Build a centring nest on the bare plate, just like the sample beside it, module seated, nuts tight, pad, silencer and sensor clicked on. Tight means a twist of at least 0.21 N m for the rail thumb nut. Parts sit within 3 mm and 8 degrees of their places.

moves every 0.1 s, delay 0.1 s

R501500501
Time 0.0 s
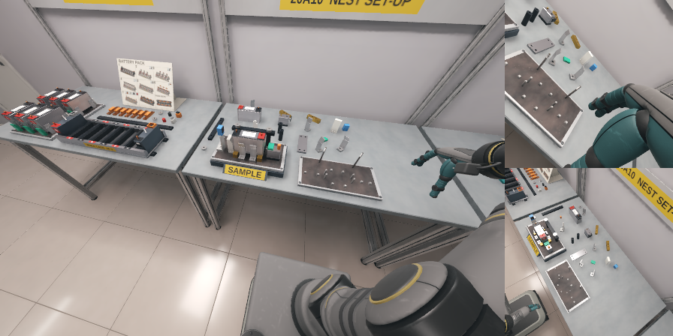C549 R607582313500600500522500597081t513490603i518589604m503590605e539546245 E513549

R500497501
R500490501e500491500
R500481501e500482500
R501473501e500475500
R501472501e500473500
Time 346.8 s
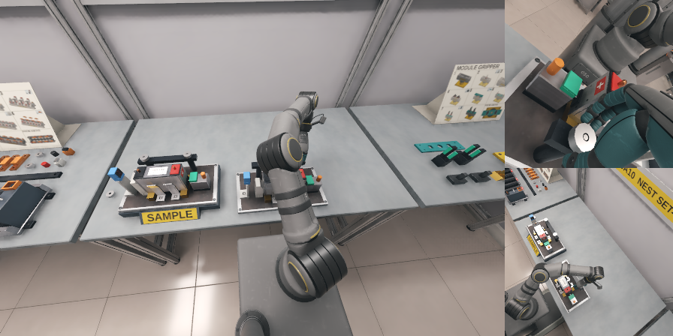C553 R547629359499600501487501401039t512513605i518566605m504564605e516574315 E494553

R501500501500491500500i500499500
R501500500500479500500
R501500500501462499500e486490486
R500499500501447499500
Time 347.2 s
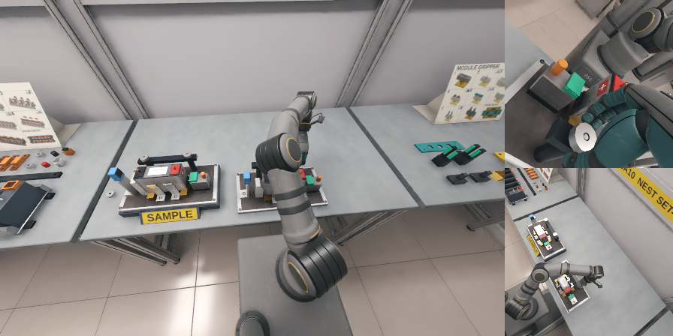C553 R547629359498600501501501400039t512514605i518565606m503565605e514573313 E494553

R500499501501437499500e479477467
R500499501501433499500
R500499501501431499500e488468454
R500499501500431499500
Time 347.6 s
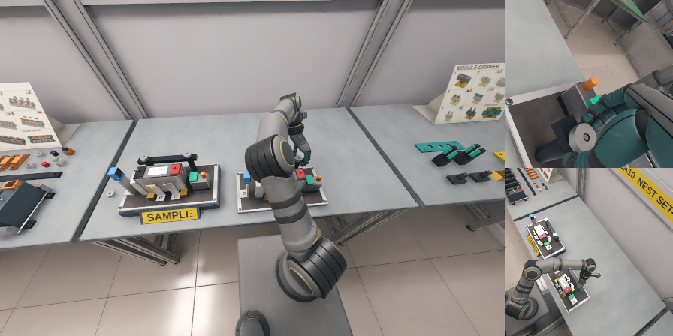C553 R547629360498600502564502424039t513514605i518565606m503565605e508564301 E494553

R500500501500431498500e510462447
R499500501501431498500
R499500501501431499500
R499500501501431499500e558466450
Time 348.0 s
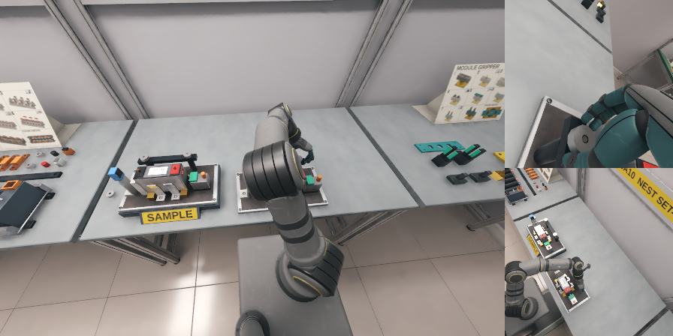C553 R548628360499600501600501491039t513514605i518565606m503565605e513552284 E494553

R499501500501431499500
R498503500500431500500e607484462
R497504500500431500500
R497503501501432500500
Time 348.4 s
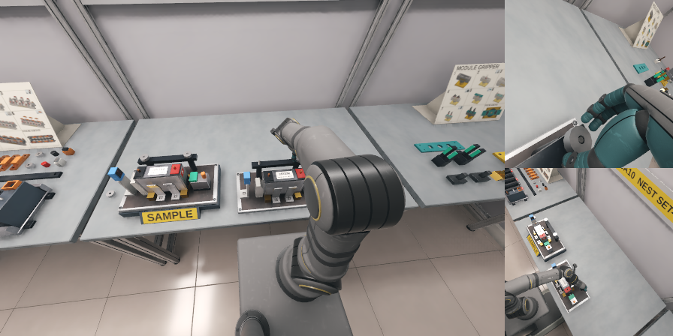C553 R547629360499600500577501564039t513514605i518565606m503565605e544545271 E494553

R498499501502432500500
R499499501502432500500
R501499500502432500500
R501500500502432500500
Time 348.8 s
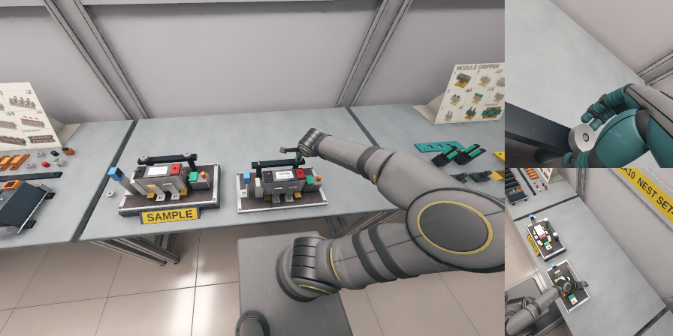C553 R546629360499600500509500600039t513514605i518565606m503565605e577558264 E494553

R501501500502432500500
R500502500501432500500
R499502500501431500500
R499502500501431500500
